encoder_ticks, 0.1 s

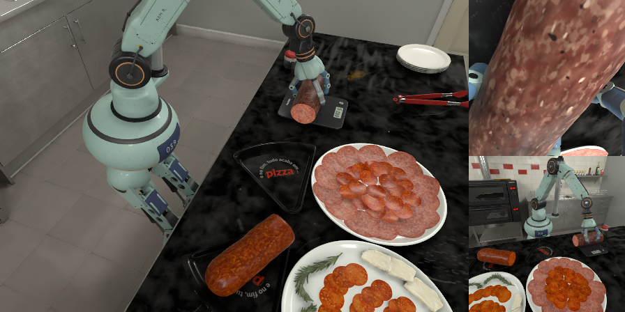R joints -30 25 103 -26 28 49, 500 251 62, 35 4 -94, 94 0 35, 83, tips 0 -67 145, 30 27 146, -31 27 146. Torso joints 266. Camera 592 -713 733, -26 64 -72, 93 37 -1
1711,2332,3222,1753,2362,2611,83,0,-67,145,30,27,146,-31,27,146,266

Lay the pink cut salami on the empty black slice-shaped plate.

1710,2328,3220,1758,2373,2604,68,0,-23,141,25,-7,139,-20,-7,136,267
